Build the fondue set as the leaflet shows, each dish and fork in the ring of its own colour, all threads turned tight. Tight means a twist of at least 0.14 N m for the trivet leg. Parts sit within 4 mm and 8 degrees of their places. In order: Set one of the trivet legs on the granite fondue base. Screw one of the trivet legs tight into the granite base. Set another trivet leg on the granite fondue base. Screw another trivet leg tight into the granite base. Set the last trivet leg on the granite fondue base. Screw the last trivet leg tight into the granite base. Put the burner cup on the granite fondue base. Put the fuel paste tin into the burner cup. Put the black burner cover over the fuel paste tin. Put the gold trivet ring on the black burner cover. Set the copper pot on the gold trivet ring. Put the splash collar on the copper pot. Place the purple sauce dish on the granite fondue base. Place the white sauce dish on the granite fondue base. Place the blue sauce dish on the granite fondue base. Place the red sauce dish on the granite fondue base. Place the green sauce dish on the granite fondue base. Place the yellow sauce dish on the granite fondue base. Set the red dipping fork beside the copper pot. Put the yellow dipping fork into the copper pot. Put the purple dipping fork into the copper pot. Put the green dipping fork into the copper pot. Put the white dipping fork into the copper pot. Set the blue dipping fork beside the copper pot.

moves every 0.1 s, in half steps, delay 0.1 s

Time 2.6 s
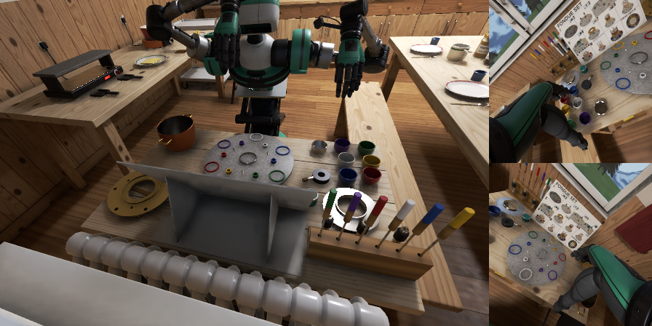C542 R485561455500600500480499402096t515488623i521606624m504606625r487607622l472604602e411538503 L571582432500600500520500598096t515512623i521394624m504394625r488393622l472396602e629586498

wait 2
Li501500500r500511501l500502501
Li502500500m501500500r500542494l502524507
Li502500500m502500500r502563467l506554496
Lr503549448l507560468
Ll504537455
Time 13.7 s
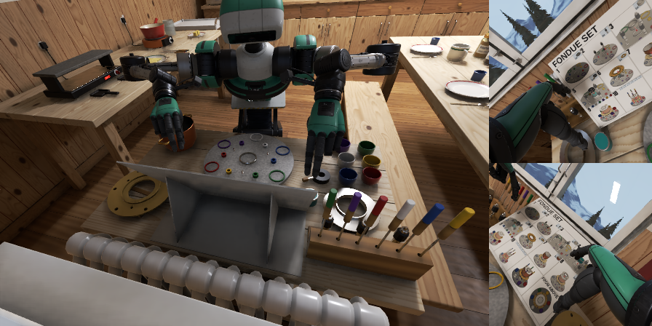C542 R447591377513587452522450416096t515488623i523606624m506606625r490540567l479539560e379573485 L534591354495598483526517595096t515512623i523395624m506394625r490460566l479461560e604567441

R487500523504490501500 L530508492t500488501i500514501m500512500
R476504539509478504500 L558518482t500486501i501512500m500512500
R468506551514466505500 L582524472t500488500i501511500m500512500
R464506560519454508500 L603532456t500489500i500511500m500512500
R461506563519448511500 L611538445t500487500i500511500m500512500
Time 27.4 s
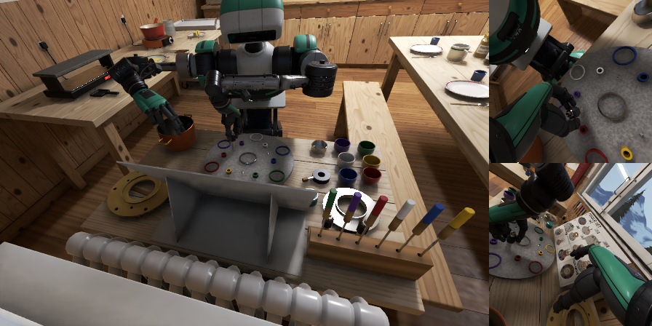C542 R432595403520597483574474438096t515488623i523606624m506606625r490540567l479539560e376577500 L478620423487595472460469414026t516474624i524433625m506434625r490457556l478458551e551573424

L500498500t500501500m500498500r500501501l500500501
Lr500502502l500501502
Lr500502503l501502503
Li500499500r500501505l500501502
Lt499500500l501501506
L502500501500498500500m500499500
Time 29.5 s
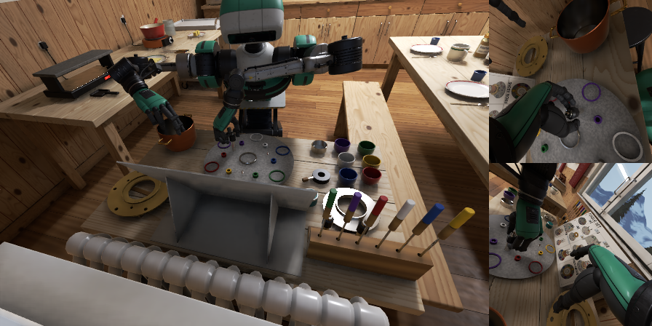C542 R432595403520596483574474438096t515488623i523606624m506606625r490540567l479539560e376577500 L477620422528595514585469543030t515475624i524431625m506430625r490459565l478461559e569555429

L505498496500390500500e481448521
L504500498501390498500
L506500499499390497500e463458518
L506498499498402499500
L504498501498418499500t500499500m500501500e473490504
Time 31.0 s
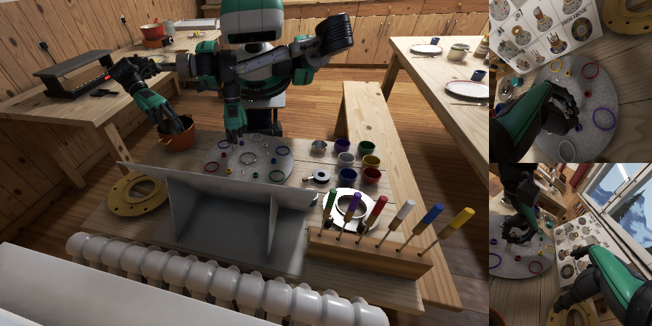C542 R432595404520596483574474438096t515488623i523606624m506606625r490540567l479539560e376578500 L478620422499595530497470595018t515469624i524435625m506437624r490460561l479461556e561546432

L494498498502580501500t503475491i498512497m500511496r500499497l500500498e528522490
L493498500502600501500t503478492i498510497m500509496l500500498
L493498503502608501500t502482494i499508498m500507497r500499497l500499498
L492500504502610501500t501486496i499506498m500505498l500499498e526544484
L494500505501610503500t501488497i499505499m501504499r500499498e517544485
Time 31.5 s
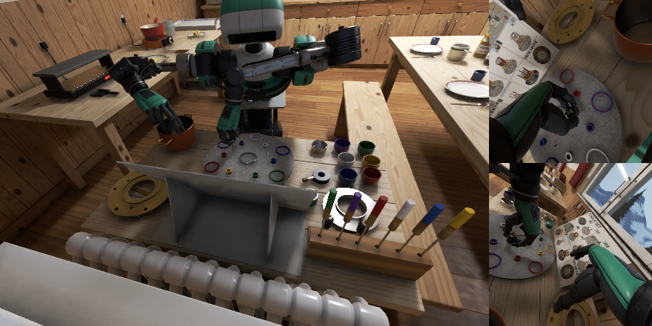C542 R432595403520597483574474438096t515488623i523606624m506606625r490540567l479539560e376578500 L478620422523595521569468565019t515470624i524435625m505437624r490459557l478460552e568555429

L494498505499610502500t501488497m501503499l500499499e512542486
L495498507500610500500r500499499l500499499e499546484
L497500508500610500500t501488497e489546485
L499500509502610501500i499504499e483546486
L499498509502610501500t501489497m500502499e472540488
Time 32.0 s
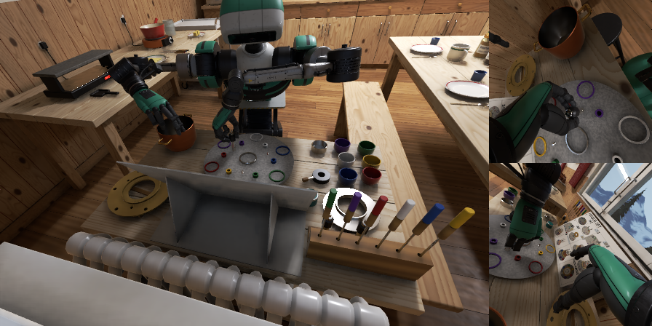C542 R432595403520596483574474438096t515488623i523606624m506606625r490540567l479539560e376577500 L477620422530595493593469479020t515471625i523436625m506437625r490458556l478458551e568566425

L502500508500612500500e464534490
L502500508500612500500t500489497
L503500507501610498500t500487496m500503499
L504498508501610498500t500486496i500505498e456514497
L505498506498610499500t500485496m500504499e460506499
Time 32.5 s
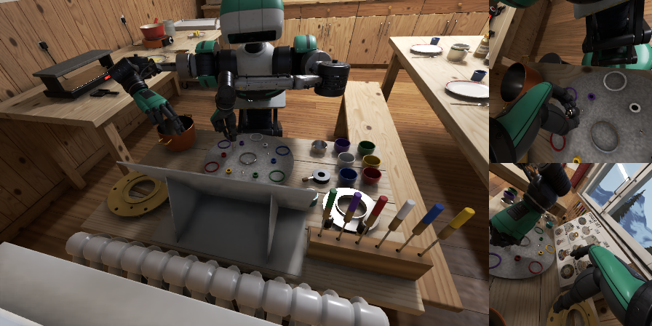C542 R432595403520597483574474438096t515488623i523606624m506606625r490540567l479539560e376577500 L477620422510595471534470411020t515471624i523435625m506437624r490458556l478458551e559573423

L507498505498610499500t500484495i499506498e461502500
L505498503499598497500t500483494i499507498m500505498e467502502
L505498503499582497500t500485496i499506499
L503498502499552497500t500494499i500503500m500502500
L502498504499522497500t500501500i500499500m500499500
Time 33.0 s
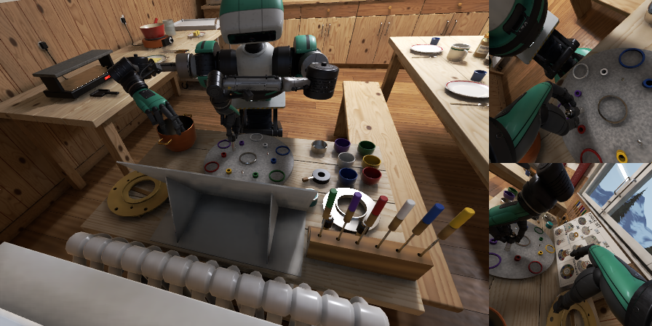C542 R432595403520597483574474438096t515488623i523606624m506606625r490540567l479539560e376577500 L478620422487595472462469413020t516471624i524435625m506437625r490458556l478458551e552574424

Lt500501500
Lt499501500i500498500m500498500
Lt499501500i500497500m500497500
Lt500502500m500497500
Lt500501499i500500499
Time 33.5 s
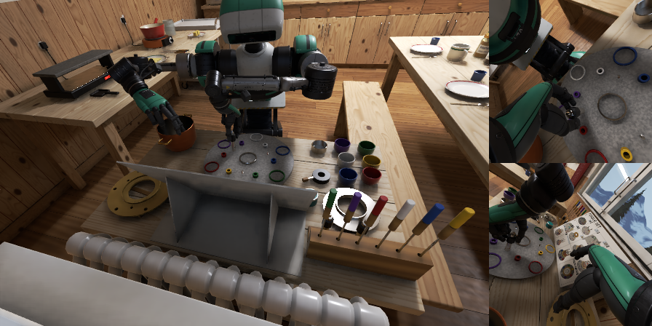C542 R432595403520596483574474438096t515488623i523606624m506606625r490540567l479539560e376577500 L478620423487595472460470414027t516475625i524432625m506434625r490458556l478458551e551574424

Li500501500
hold
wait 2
L498500499499472502500
L497500501499442502500e516496499
L497500501500414500500t500501500i500499500m500499500r500501502l500501501
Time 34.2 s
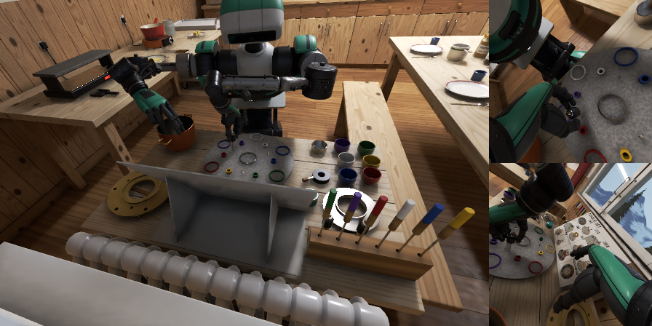C542 R432595403520596483574474438096t515488623i523606624m506606625r490540567l479539560e376578500 L478620423491595470472469409027t516475624i524433625m506433625r490458556l478458551e553574424

L496498499500400500500r500503503l501503503e532492500
L494498498500392500500i500498500m500498500r500501506l501502505
L494498498500390500500r500501504e539484503
L497500498502390501500
L496500495500390500500r500500502l500500502e540476506
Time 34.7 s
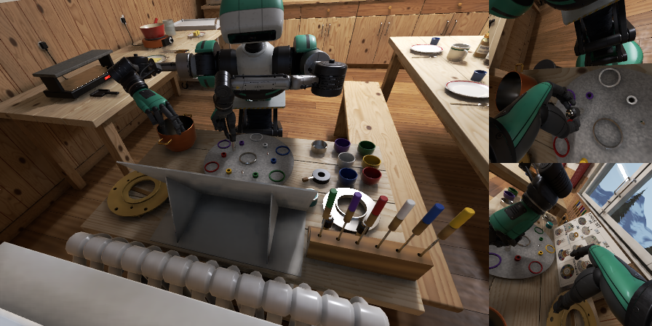C542 R432595403520596483574474438096t515488623i523606624m506606625r490540567l479539560e376577500 L477620422518595475554469422030t515476624i524431625m506431625r490460562l479461556e562571424

L499500494500390500500r500500502
L499498494499392502500m500500501r500500502l500500502e534462511
L501498496499392502500r500500502
L501498496500390500500r500500502l500500502
L501500496500390500500e509452516
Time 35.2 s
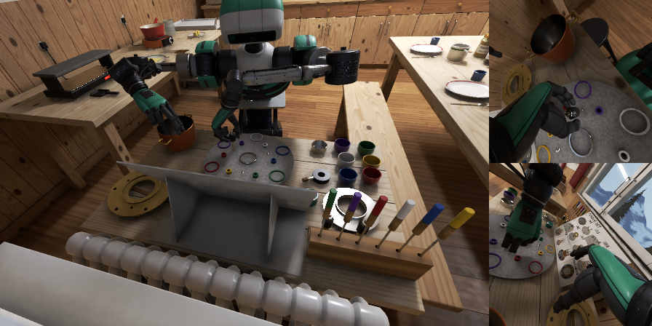C542 R432595403520596483574474438096t515488623i523606624m506606625r490540567l479539560e376577500 L477620422531595500595469502030t515476624i524431625m506431626r490460565l478461558e569562426

L503500495500390500500
L505498496500390500500e488448518
L505500496500390500500
L505498496498390499500e471456517
L506500499500392500500
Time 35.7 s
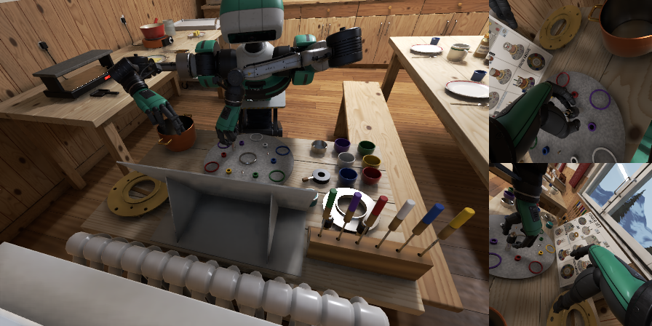C542 R432595403520597483574474438096t515488623i523606624m506606625r490540567l479539560e376577500 L478620421517595526551469580030t515476624i524431625m506431626r490460566l478461560e566550431

L504498501500404500500e467468513
L504498501500424500500t500498501i500502501m500503500
L502498501499456497500t500496501i500504501m500506500
Li500505500
Lt500498499i500502499m500501499l501500500
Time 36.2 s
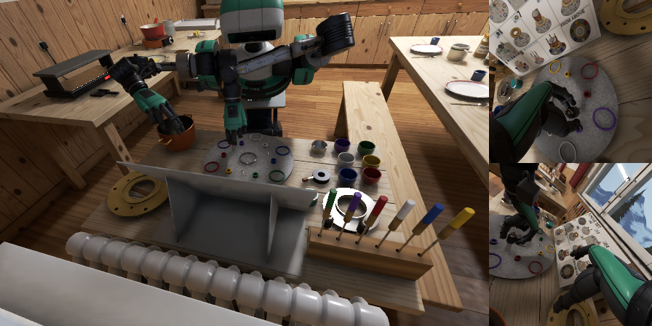C542 R432595404520596483574474438096t515488623i523606624m506606625r490540567l479539560e376577500 L478620422498595531492469595025t516474625i524433626m506434626r490460566l478461560e560546433

L500500500500504500500t500493498i499504499m500503498r500500499l501500499
L499498502500528500500t500488496i499506498m500505497r500500497l501500497
L497498501500558500500t501481494i499509497m499508497
L494498501502584501500t502475491i498513496m499512496r500500497l501500497e536522490
L494498501501600503500t502475491m499512496r500500497
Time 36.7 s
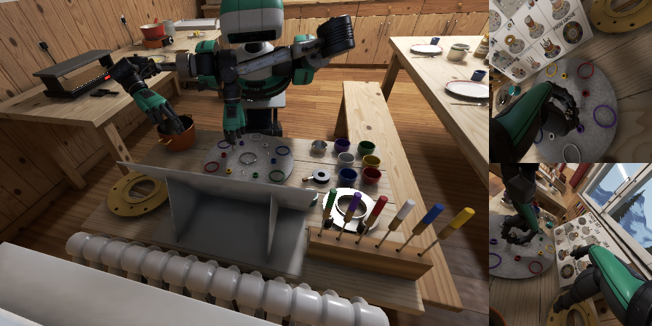C542 R432595403520596483574474438096t515488623i523606624m506606625r490540567l479539560e376577500 L478621422507595530518469593020t516471624i524436625m506436624r490460563l479461557e564549431

L495498504501608503500t502474491i498513496r500500497l500500498e531536487
L494498505499610502500t502475491r500500497l500500498
L494498505500610500500t501478492i499511496m500509496r500500497l500500498
L495498507502610501500t501480493i499510497l500499498e509548484
L498498506502610501500t501483494i499508498m501507497r499499498l500499498e500546486
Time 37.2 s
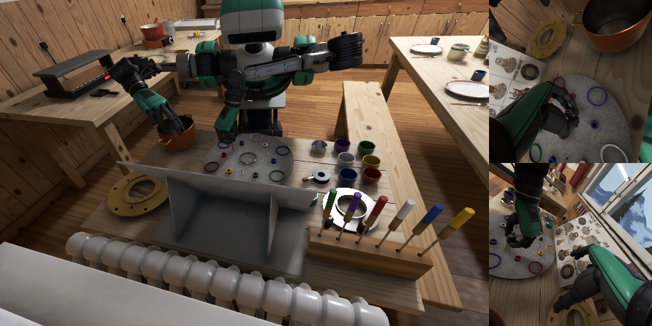C542 R432595403520597483574474438096t515488623i523606624m506606625r490540567l479539560e376577500 L478621422529595512587469539018t516470624i524437625m505437625r491460558l479461553e569560427

L498498506500610500500t500484495i498507498m501506498
L497498508500610500500t500486496i498506498m501505498r500499499l500499499e480542486
L500498507500610500500t500487496r500498499e474534489
L502498508500610500500i499505498l500499499
L503498507500610500500i499505499l500499499
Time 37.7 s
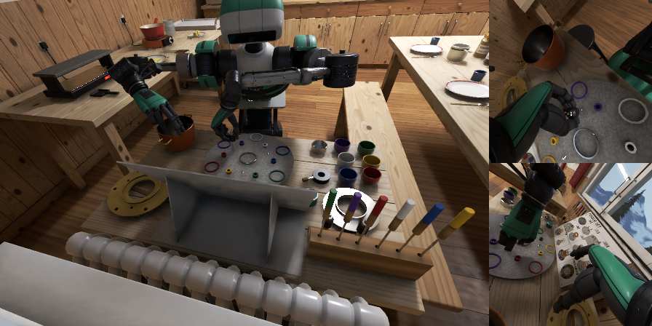C542 R432595403520597483574474438096t515488623i523606624m506606625r490540567l479539560e376578500 L478621422526595483581469449020t516471624i523437625m506437625r490458556l478459551e564570424

L503498507501612498500t500485496i499506499r500499499e457518495
L504498505499612497500t500482495i499507498m500506498
L505498503498610499500e457506499
L505498503500608500500t500484495
L505498503498596499500t499485495i499506498
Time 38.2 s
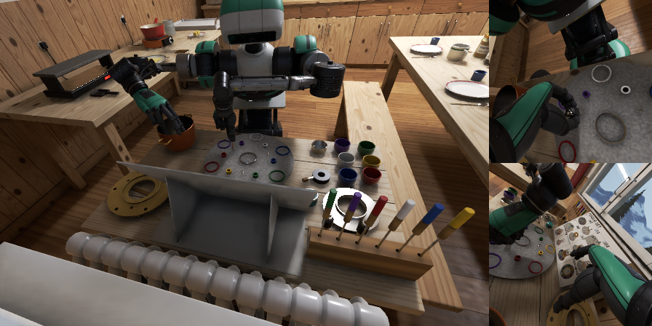C542 R432595403520597483574474438096t515488623i523606624m506606625r490540567l479539560e376578500 L478621422503595469512469406019t516471624i524437625m507437625r490457556l478458551e557574423

L503498502499578497500t499489497i499505499m500504499e474496502
L502498501499546497500t500496499i500501500m500501500
Lt499500500i500499500m500499500
L501498503t499501500i500499500m500498500
Lt499501500i500498500m500498500
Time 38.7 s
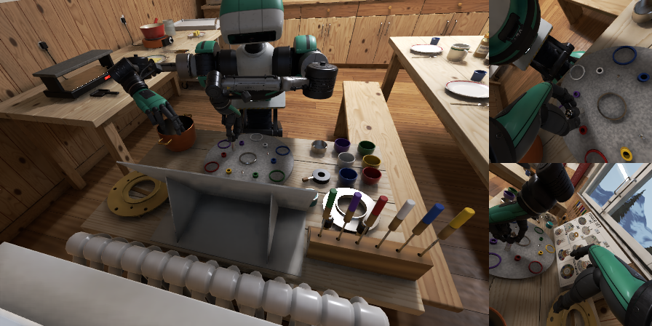C542 R432595403520597483574474438096t515488623i523606624m506606625r490540567l479539560e376578500 L478620422487595473460470414022t517473625i524435625m507436625r490457556l478458551e552574424

Lt499501500i500498500m500497500
Lt499502500i500497500m500497500
Li500498500
hold
Lm500499500r500501502l500501501
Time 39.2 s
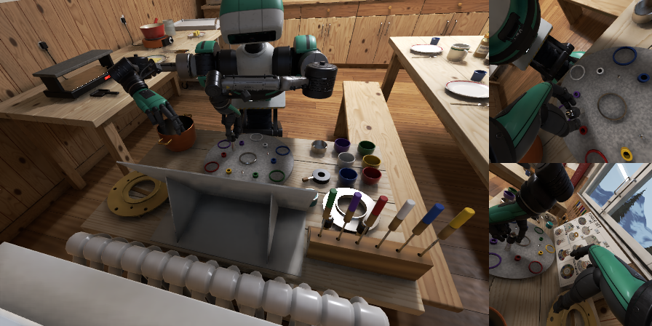C542 R432595403520596483574474438096t515488623i523606624m506606625r490540567l479539560e376578500 L478620423487595472460470414029t516475625i524432625m507432625r490457556l478458551e552574424

Li500499500r500502506l501502506
Lr500501504l500501504
Lt499500500r500502504l500501503
Lr500501505l501502503
hold
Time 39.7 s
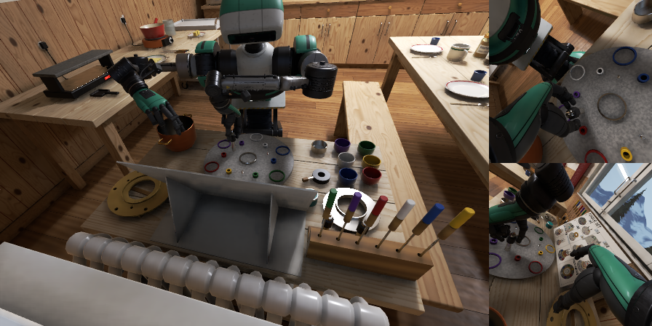C542 R432595403520596483574474438096t515488623i523606624m506606625r490540567l479539560e376578500 L478620423487595472460470414030t515476625i524431625m507431625r490460561l478460555e552574424

L500498500500496500500l501501502
L497500501500472500500r500500502l500500501
L497500501500442500500
L494500501500416500500l500499501e524496500
L496498499500400500500m500499500
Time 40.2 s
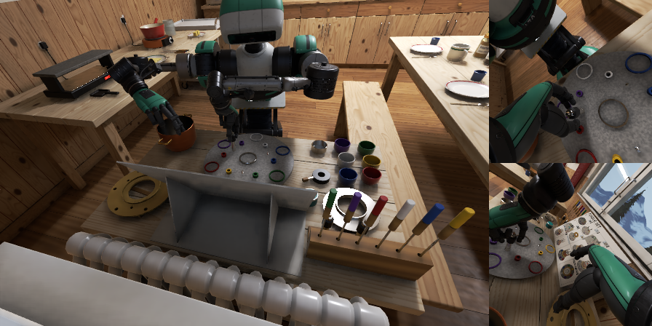C542 R432595403520596483574474438096t515488623i523606624m506606625r490540567l479539560e376578500 L478621423498595469493469405030t515476625i524431625m507431625r490460566l479462559e554574424

L496498499500392500500e536488500
L496500499500390500500
L495498497499390502500e541480504
L496498495499390502500
L498498496499390502500e538468509
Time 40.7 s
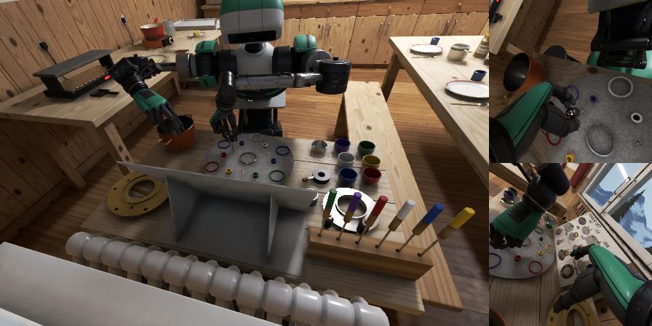C542 R432595403520596483574474438096t515488623i523606624m506606625r490540567l479539560e376577500 L477620422525595481575469441030t515476625i524431625m507430625r490460566l479461559e564570424

L498500496500390500500
L499498494500392500500e525458513
L502498494500392500500
L503500495500390500500e510450517
L502498497499390502500
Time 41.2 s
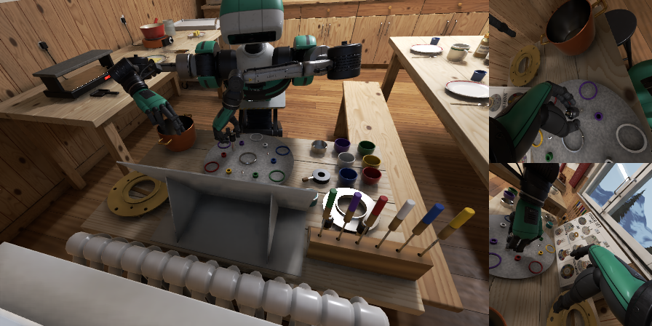C542 R432595403520596483574474438096t515488623i523606624m506606625r490540567l479539560e376578500 L478621422530595510590468529030t515476625i524431625m507430625r490460566l479461559e569559427

L504498498500390500500
L504500498500390500500e479454517
L505500496500390500500
L506500499498392499500e464458517
L506498499498404499500
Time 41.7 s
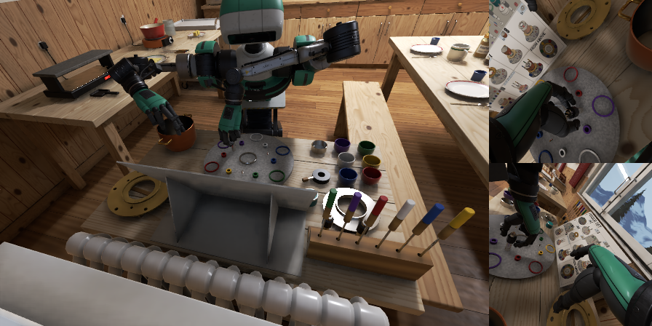C542 R432595403520597483574474438096t515488623i523606624m506606625r490540567l479539560e376578500 L478621422511595529535469589030t515476625i524431625m507430625r490460566l479461559e566550431

L506496499500422500500t500496500i500503500m500503500
L503500499501456498500t500494500i500505500m500505500
L500500500501484498500m500505500
Lt500496499i499502500m500501500
Lt502485495i499506498m499505497r500499498l500500499
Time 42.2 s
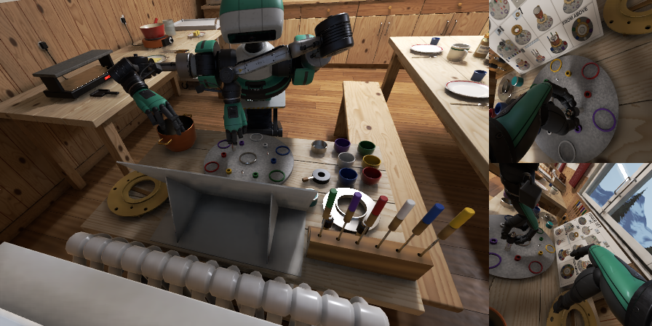C542 R432595403520597483574474438096t515488623i523606624m506606625r490540567l479539560e376577500 L478620422497595531491469595023t515472625i524434626m507435625r490460566l479461559e560546433

Lt503476491i498511496m499510495r500500497l500500497
L500500500500504500500l501500497
L498498499500528500500t503477492i498511496m500508497r500500497e510502500
L497498498500558500500t503476491i498512496m500509497r500500497l501499498
L496498499502584501500r500500497l500500498e530520492
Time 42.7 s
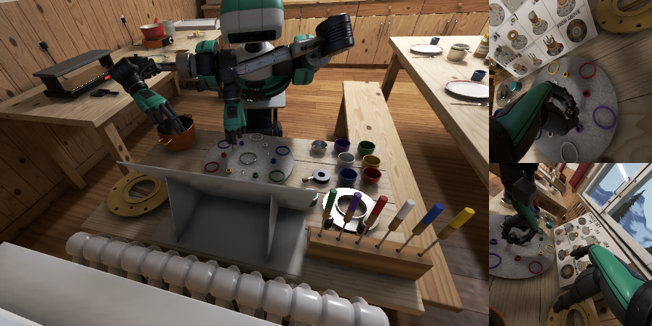C542 R432595404520596483574474438096t515488623i523606624m506606625r490540567l479539560e376577500 L478621422504595531510469595019t515470624i524435625m506436624r491460562l479461556e562547432

L494498501502600501500t502477491i499511497m500508497r500500497l500500498
L493498503501610503500t502478492r500500497l500500498
L492498504501612503500e526544484
L494498505501610503500t502480493i498510497m500507497r499499498l500499498e513544485
L494498505500610500500t502481494i498509498m500506498e506544485
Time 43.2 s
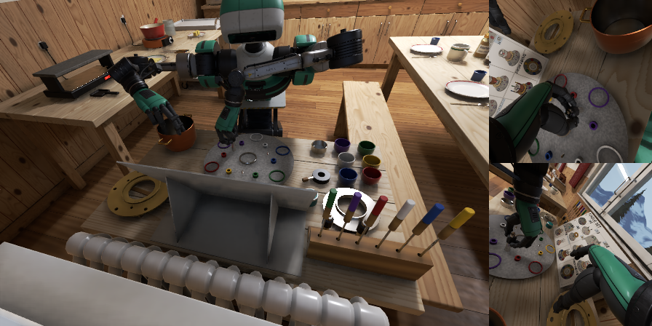C542 R432595403520596483574474438096t515488623i523606624m506606625r490540567l479539560e376577500 L478621422527595515583469547019t515470624i524435625m506436624r490460558l479460552e569556428

L495498507502610501500t502482494i498508498l500499499e495552482
L497498508502610501500t502483494m500505498r500499499l500499499e489546485
L499498509502610501500t501484495e480544486
L499498509500610500500m500504498r500499499e472540488
L499498509500610500500r500499499e464534490
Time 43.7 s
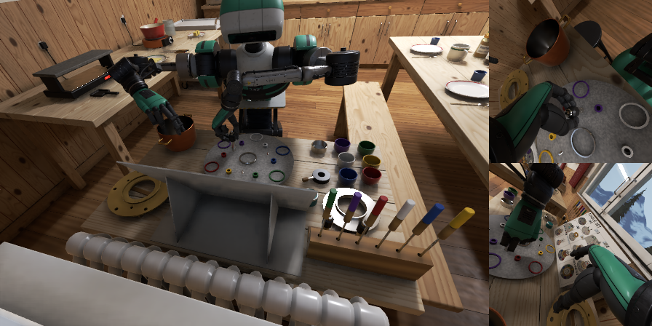C542 R432595403520596483574474438096t515488623i523606624m506606625r490540567l479539560e376577500 L478621422529595489589469466019t515470624i523435625m506436624r490459557l478459551e567566425

L502498508500610500500t501483495e460528492
L502498508501612498500r500499499
L504498508501612498500e456514497
L505498506501612498500e460506499
L505498506498608499500e461504500
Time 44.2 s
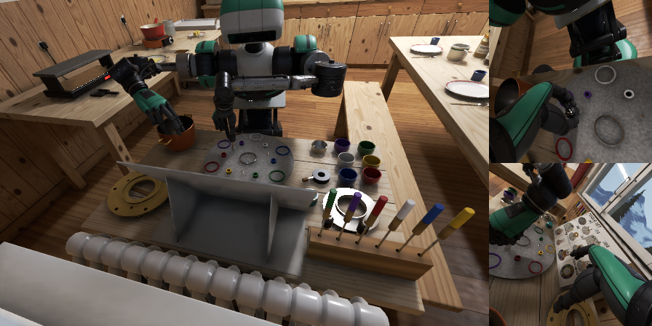C542 R432595403520597483574474438096t515488623i523606624m506606625r490540567l479539560e376578500 L478621422503595469511469406019t515470624i523435625m506436624r490457556l478459551e557573423

L505498503498596499500e467504502
L505498503499576497500t501487496i499506498m500503499
L502498504499546497500t500496499i500502500m500501500
Lt500501500i500499500m500499500
Lt499501500
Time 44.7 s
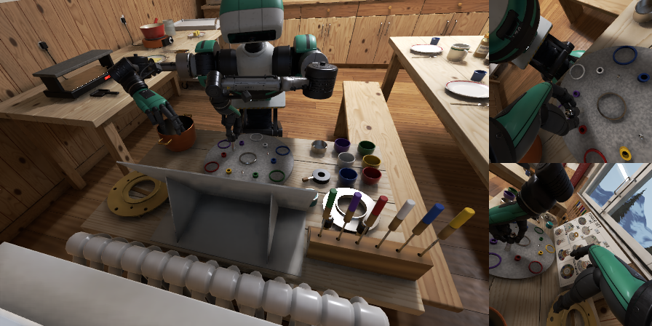C542 R432595403520597483574474438096t515488623i523606624m506606625r490540567l479539560e376577500 L478621422486595472460469414022t516472624i524434625m506436624r490457556l478459551e552574424

Lt499501500i500498500m500498500
Lt499501500i500497500m500497500
Lt500501500i500498500m500498500
Lt500501499
hold
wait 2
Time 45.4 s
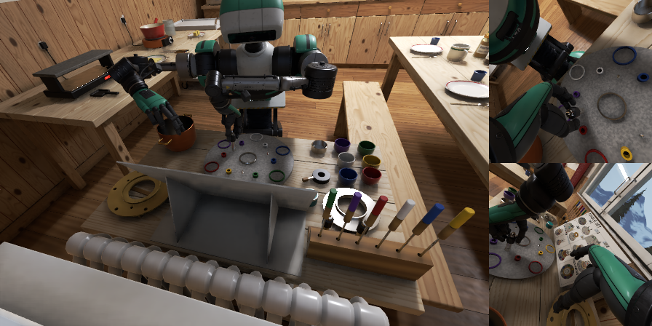C542 R432595403520596483574474438096t515488623i523606624m506606625r490540567l479539560e376577500 L478621423487595472460469414028t515475624i524432625m506433624r490457556l478459551e551574424

hold
L499498502500472500500
L497498501500440500500e516496499
L496500499500414500500
L496500499500400500500e534492499
L494498501502392501500t500501500r500501502l500501501
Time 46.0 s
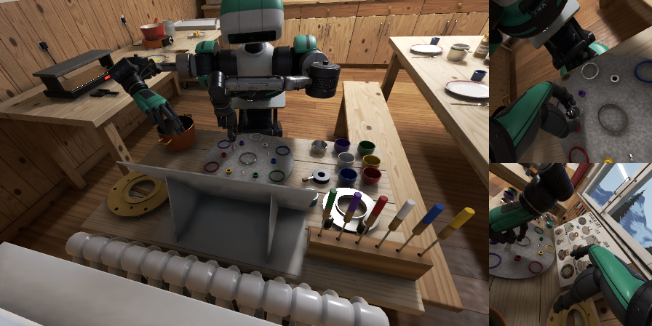C542 R432595403520596483574474438096t515488623i523606624m506606625r490540567l479539560e376578500 L477621422501595469501469405028t515475624i524432625m506433624r490457556l478459551e554574424

L496498499500390500500t500501501m500499501r500500503l500501503e542486502
L495500497500390500500r500500503
L496500495499392502500r500500502l500500502e542474507
L499498494499392502500m500499500r500500502l500500502
L499498494499390502500i500499500e534464511
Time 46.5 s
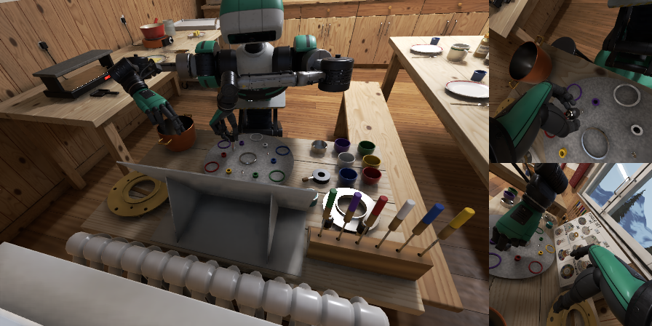C542 R432595403520596483574474438096t515488623i523606624m506606625r490540567l479539560e376578500 L477621422527595483580468448029t515476625i524432625m506432625r490458559l478460554e563570424

L499500494500390500500r500500502l500500502
L502500494500390500500e520450516
L502498497500390500500r500500502l500500502
L503498495499390502500r500500502
L502500497500390500500l501500502e486452517
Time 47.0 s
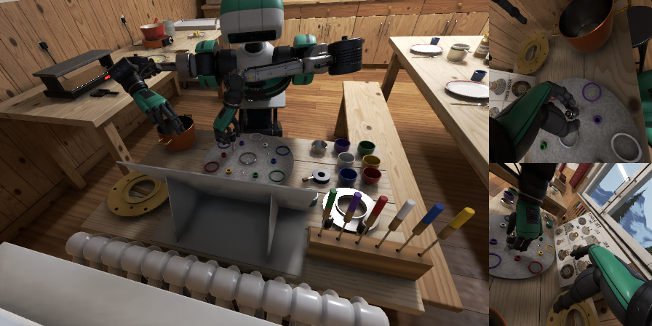C542 R432595404520596483574474438096t515488623i523606624m506606625r490540567l479539560e376577500 L478621422527595515583469546030t515476625i524431625m506431625r490458563l478460557e569557428

L505498496500390500500r500500502
L505498496500390500500
L506498499498394499500r500501501l500501501e467460516
L504500501499406497500
L504498501500424500500t500496500i500503500m500502500r500502502l500501501
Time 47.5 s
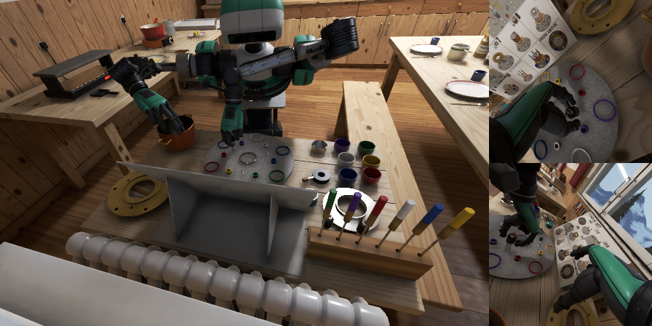C542 R432595403520596483574474438096t515488623i523606624m506606625r490540567l479539560e376577500 L478621422504595531512469594030t515476625i524431625m506431625r490459565l478461559e562546432

L503500499500454500500t500494500i500505500m500504500
Li500505500m500504500
Lt500496499i500501500m500501500
Lt502485495i499506498m500505498r500499498l501500498
Lt503474490i498511496m499510495r500500497
L500498500500506500500t503474491i498512496r500500497l501499497
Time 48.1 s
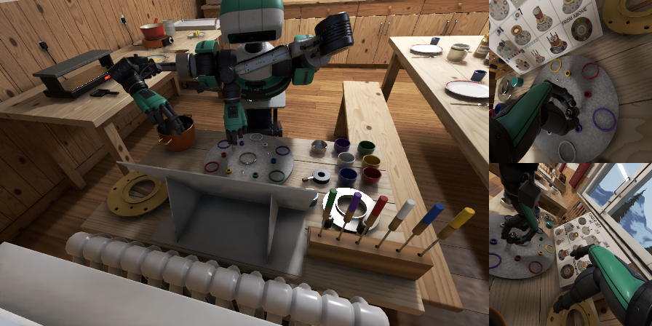C542 R432595404520596483574474438096t515488623i523606624m506606625r490540567l479539560e376577500 L478621422498595531492469595020t515470624i524435625m506436624r490460565l479461558e560545433

L498498499500532500500t503475491i498513496m500510496r500500497e510502500
L496498499500564500500t503475491r500500497l501500498
L494498501502594501500t503476491m500509497r500500497l500500498e530526489
L492498502502612501500t503477492i499512497m500508497r500500497l500500498
L492498504501620503500t502485496i499508498m500505499r500500497l500500498
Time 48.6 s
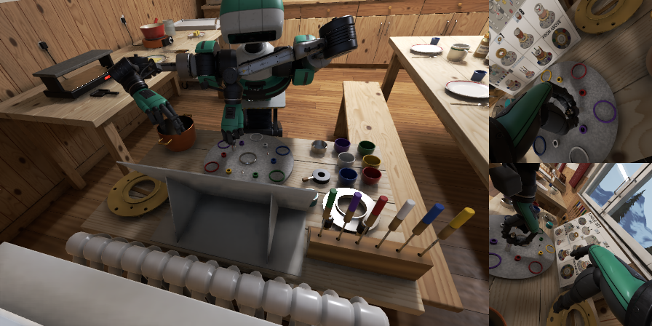C542 R432595403520596483574474438096t515488623i523606624m506606625r490540567l479539560e376577500 L478621422514595528539469586019t515469624i523435625m506437624r491460561l479460555e566550431

L494498505501622503500r500499497l500499498e525550481
L493498507502624501500l500499498e510550482
L494498508500624500500t502485495m500504498e502552482
L496498509499622502500t502487496i499506498m500503499r499499499l500499499e490550483
L499498509502622501500t502489497i499504499m500502499l500499499e481548485
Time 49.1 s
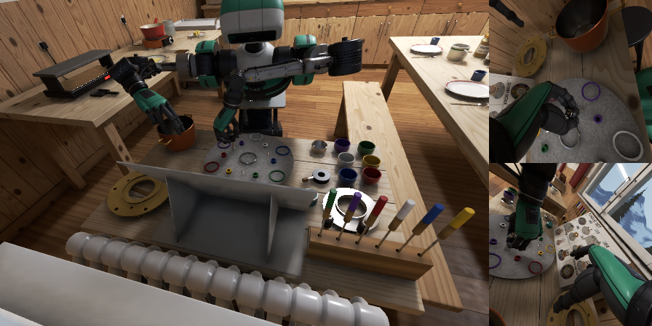C542 R432595403520597483574474438096t515488623i523606624m506606625r490540567l479539560e376577500 L478621422531595505594468515019t514470624i524436625m506437624r491459557l479459552e569561427

L500498510500624500500r499499499e469546486
L500498510500624500500t501486496i499506499r500499499e459536489
L503498509501624498500t500485496m500503499r500498499e457530492
L504498508501624498500e453522494
L505500506501624498500t500486496e453514497
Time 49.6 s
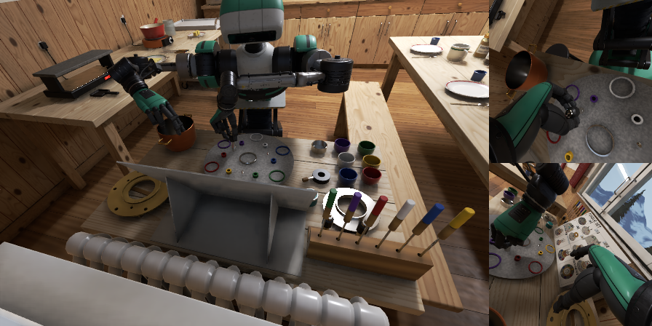C542 R432595403520597483574474438096t515488623i523606624m506606625r490540567l479539560e376577500 L477621422518595475556469423020t516471624i523435625m506437624r490458556l478458551e562571424

L505498506499620497500t500487496m501502499e458508501
L507498505498606499500t499488496i500505498e463504501
L505498503498586499500t499491498i500504499m500501500e474500502
L503498502499552497500t500497500i500501500m499501500
Lt500501500i499499500m499500500
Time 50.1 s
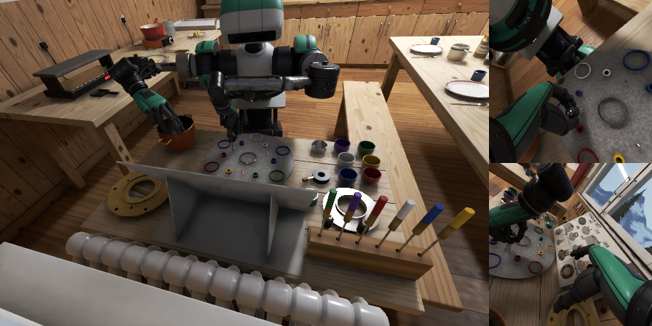C542 R432595403520597483574474438096t515488623i523606624m506606625r490540567l479539560e376577500 L478621422487595472464469412021t515471625i524435625m506437624r490457556l478458551e552574424

Li499499500m500499500
Lt500501500i500498500m500498500
Lt500502500i500497500m500497500
Lt500503500i500497500m500497500
hold
